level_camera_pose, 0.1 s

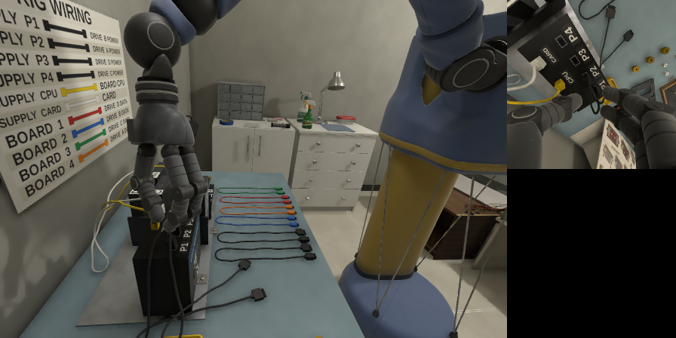R -128 232 313, 8 96 -26, 86 -20 -47, 27, tips 0 -25 176, 15 25 178, -15 24 178. Base. Camera 1231, 3 41 91, 100 -7 0
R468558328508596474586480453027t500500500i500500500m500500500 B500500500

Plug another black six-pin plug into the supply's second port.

R469561331508596475586480453018t500507498i500495499m500494499
